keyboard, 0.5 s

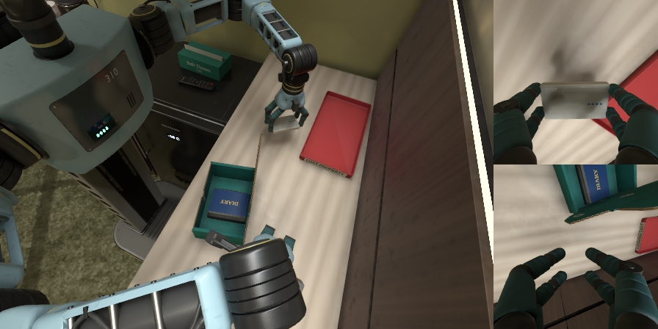R 57 455 88, 15 95 28, 45 -31 84, 25, tips 19 -21 131, 19 21 131, -19 21 131, -19 -21 131. L 147 579 537, 1 100 0, 97 -1 25, 85, tips 19 49 131, 19 -52 132, -19 -51 131, -19 50 131. Base. Camera 1534, 4 84 54, 100 -4 0

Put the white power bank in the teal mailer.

R> x1 L> a86 r10 s42 q19 x15
